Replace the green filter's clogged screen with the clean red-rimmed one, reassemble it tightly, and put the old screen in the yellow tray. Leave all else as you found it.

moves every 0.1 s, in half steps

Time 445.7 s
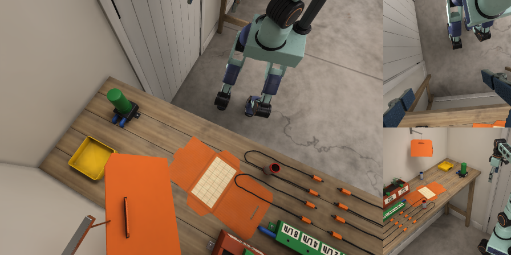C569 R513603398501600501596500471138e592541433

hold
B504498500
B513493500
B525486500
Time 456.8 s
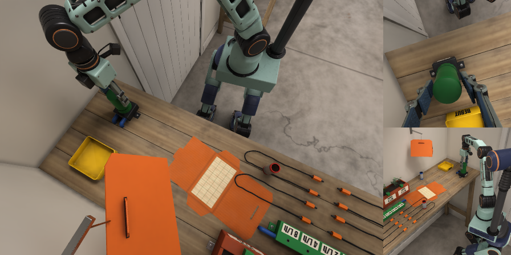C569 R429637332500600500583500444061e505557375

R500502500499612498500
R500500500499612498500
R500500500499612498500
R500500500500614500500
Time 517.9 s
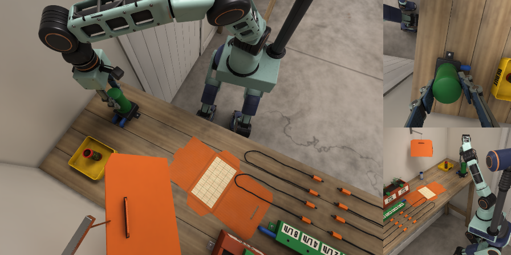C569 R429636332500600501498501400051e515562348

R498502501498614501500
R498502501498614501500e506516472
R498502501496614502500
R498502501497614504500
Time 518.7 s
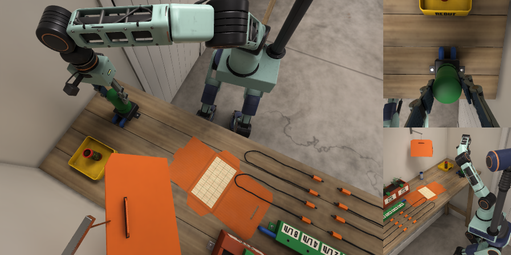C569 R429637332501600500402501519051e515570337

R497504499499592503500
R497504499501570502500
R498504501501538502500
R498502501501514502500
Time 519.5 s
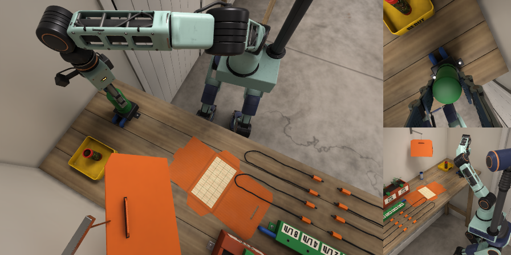C569 R429637332501600500426501567052e515573334

hold
hold
R501500502500494500500
R501500502500466500500e503496501
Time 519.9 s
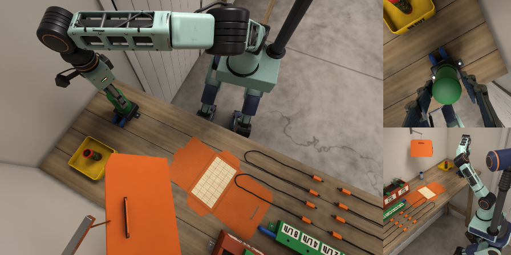C569 R428637332500600500422500562062e516573334

R500500500500432500500
R499500498500408500500
R500500500501394502500
R500498500501392502500
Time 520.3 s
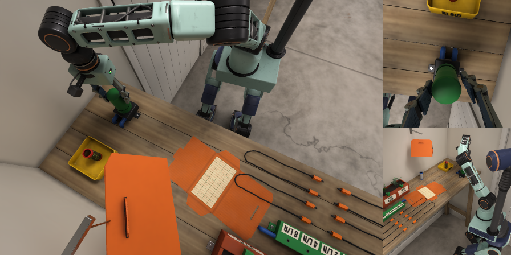C569 R428637332500600500400500496062e516569338

R500498500502390499500
R498500501502388499500e496486522
R500500500500390500500
R502500499500390500500
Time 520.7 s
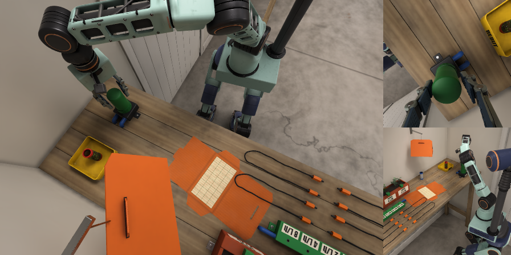C569 R428637332500600500436500423062e515565343

R500500500500390500500
R500500500500390500500
R500498500501390502500e497488520
R500498500501390502500
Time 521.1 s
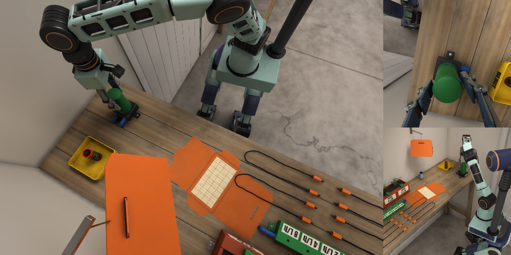C569 R428637332500600500515500401062e514562349

R500500500502390499500
R498500501502390499500
R500500500500390500500
R500500500501390502500
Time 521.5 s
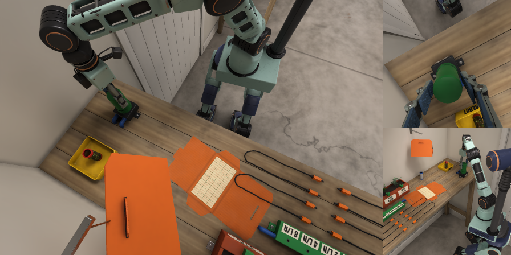C569 R428637332500600500584500446062e513560354

R500500500501390502500
R500500500502392499500
R500498500500388500500e494496514
R500500500500388500500
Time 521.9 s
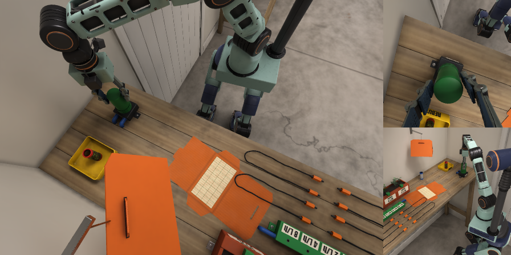C569 R428637332500600500599500516062e511558358

R502502499501392502500
R500500500501390502500
R500498500500392500500
R498498501500402500500
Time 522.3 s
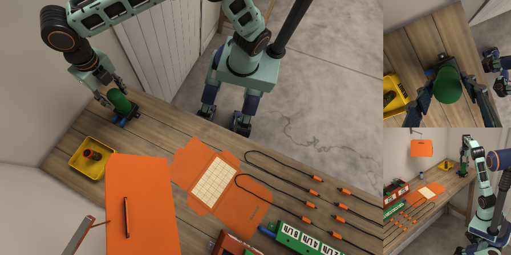C569 R428637332500600500547500588062e510557362

R500500500501418502500
R502500499500452500500
R500500500500484500500
R498502501500498500500
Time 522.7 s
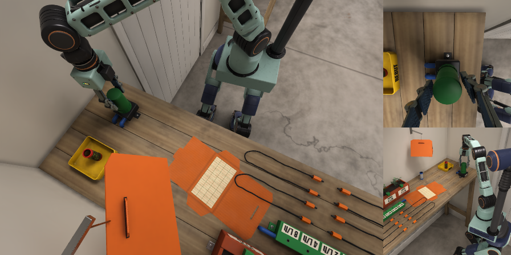C569 R428637332500600500518500598062e509557364

hold
R500500500500500500480
R500500500
hold
hold
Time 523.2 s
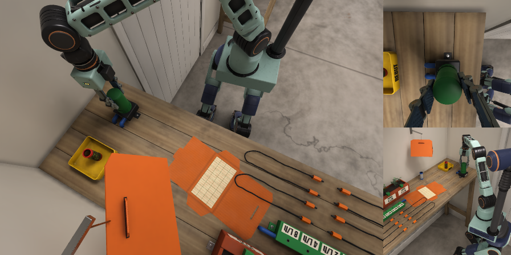C569 R428637332500600500518500598051e509557364

hold
hold
R500500500500506500500
R500500500500528500500
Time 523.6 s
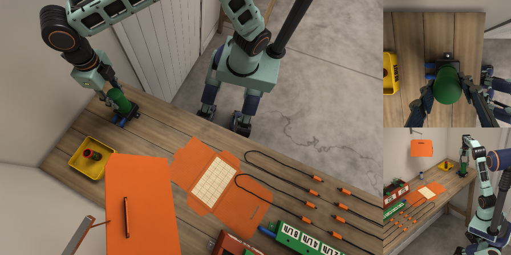C569 R428637332500600500520500598050e509557364

R500500500500554500500
R500500500500584500500
R500502500499606498500e509504478
R499502498499614498500
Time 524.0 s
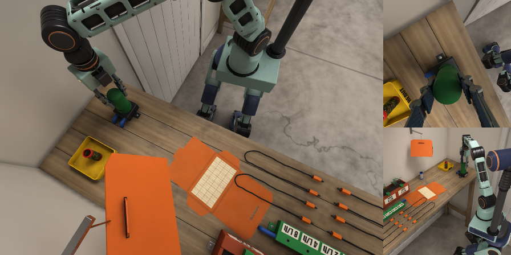C569 R428637332500600500572500570050e510558361

R501502497500614500500
R499502498500616500500
R498502496498616501500
R498502496498616501500
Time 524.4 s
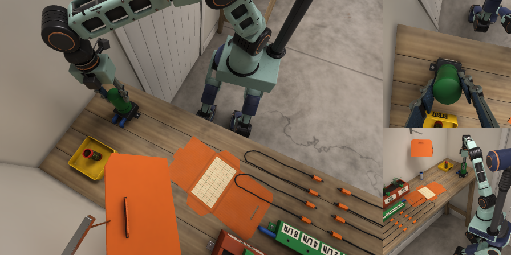C569 R429637332500600500600500501050e512558357

R498502496498614501500
R496502497498616501500e507510474
R496502497498616501500
R496502497498616501500
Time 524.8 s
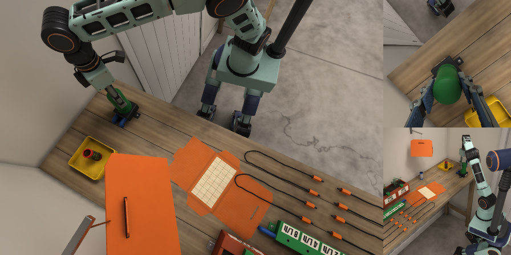C569 R429637332500600501556500417050e514560352

R495502498498616501500
R495502498496614502500
R496502500496616502500e508514471
R496502500496616502500
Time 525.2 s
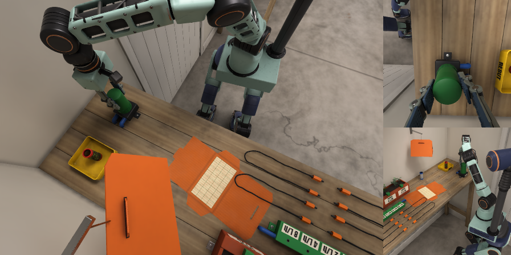C569 R429637331501600501472501404050e515563346

R496502500498616501500
R496504502499616503500
R496504502499616503500
R496504502499616503500
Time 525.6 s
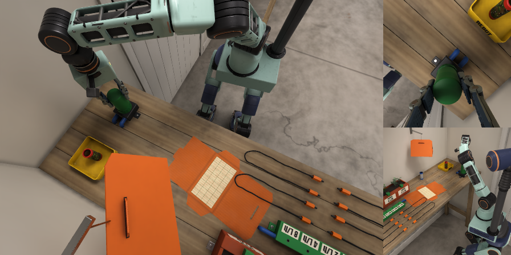C569 R429637331501600501408501460050e515567340

R497504504499614503500e508522471
R499504503499602503500
R499504503499588503500
R499504503501570502500
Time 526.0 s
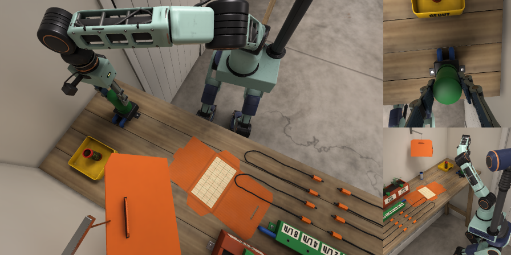C569 R429637331501600499407501535050e516571336

R501504502501556502500
R501504502501544502500
R501504502501532502500
R501504502503518501500
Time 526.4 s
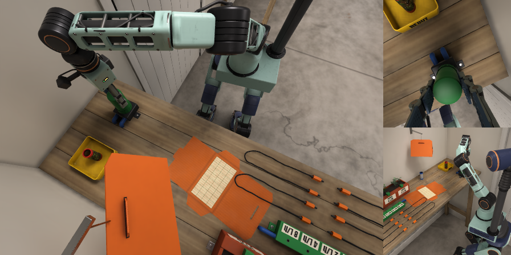C569 R428638331500600500422500563051e516573334

R501504502502510499500
hold
hold
R501504502500504500519
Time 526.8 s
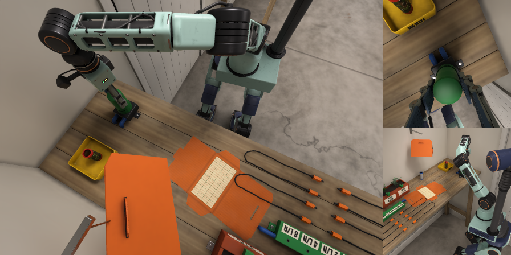C569 R428638331500600500424500565050e516573334

hold
R501502502
hold
R500500500500502500500
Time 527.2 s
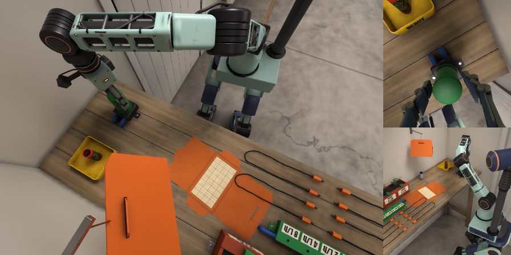C569 R429638331500600500425500566070e516573333

hold
R500490500500500500530e498504496
R501470502
R503440501
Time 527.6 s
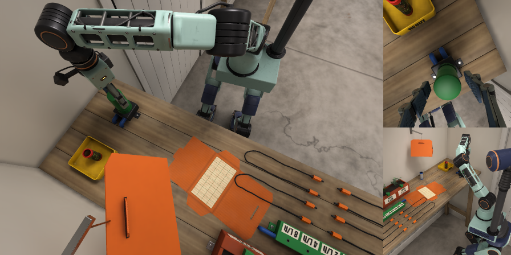C569 R429633331500600500425500566083e516573333

R503408501
R518394509500500500540
R543400523500500500538
R555422528
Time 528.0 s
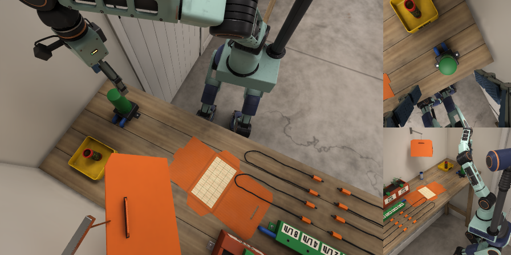C569 R435612335499600500425499566123e519566340

R545450522
R526474511
R512490505501500497500
hold
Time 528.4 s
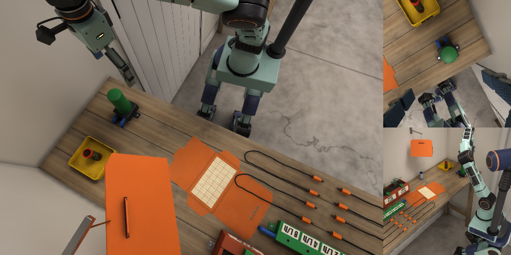C569 R440607337500600500425500566138e524561342

hold
hold
hold
hold
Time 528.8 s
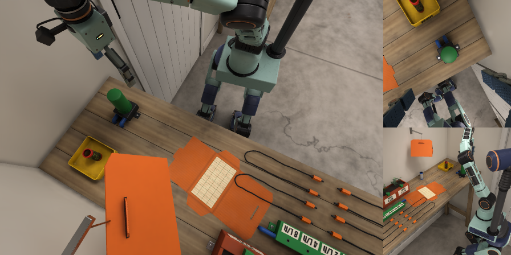C569 R440607337500600500425500566138e524561342

hold
hold
hold
hold
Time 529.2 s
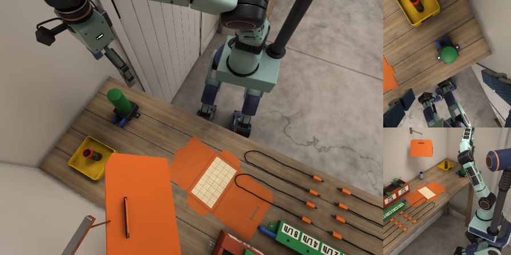C569 R440607337500600500425500566138e524562342

done
